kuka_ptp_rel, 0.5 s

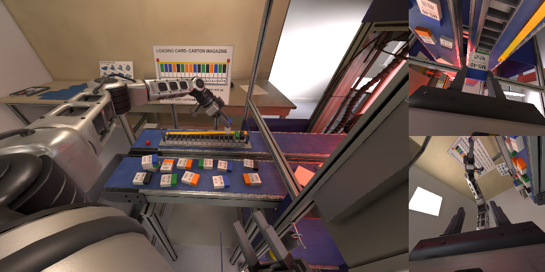R joints 17 45 -83 132 -103 -28 56, 252 43 1055, 47 84 26, -24 40 -88, 57. L joints 89 53 -97 68 127 -55 -55, 597 277 1042, 35 -57 -74, 84 55 -3, 43. Torso joints 486. Base. Head 36 38. Camera 110 51 1372, 64 46 -61, 59 -81 0

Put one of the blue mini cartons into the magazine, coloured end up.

R: PTP_REL {A1 -0.01, A2 -0.03, A3 0.01, A4 0.00, A5 0.06, A6 0.02, A7 -0.08}
L: PTP_REL {A1 -5.86, A2 -2.67, A3 4.21, A4 -4.36, A5 4.46, A6 3.70, A7 -7.30}
L: GRIP(38.4)
